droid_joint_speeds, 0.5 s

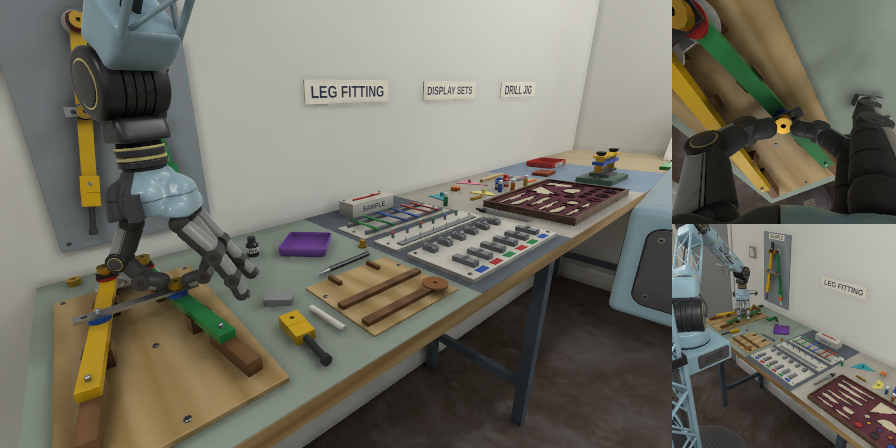R joints -57 50 -31 94 31 48 140, 639 406 53, -3 -4 -100, -61 -79 5, 15, tips 0 -21 156, 30 103 174, 0 18 160, -30 98 175. Torso joints 489. Camera 140 532 297, 71 -63 -33, -67 -74 -4

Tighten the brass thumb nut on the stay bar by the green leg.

[-0.03, 0.01, -0.04, 0.00, 0.06, 0.01, 0.19, 1.00, 0.000, 0.000, 0.000, 0.000, 0.000, 0.000, 0.000, 0.000, 0.000, 0.000, -0.002, 0.000, 0.000]
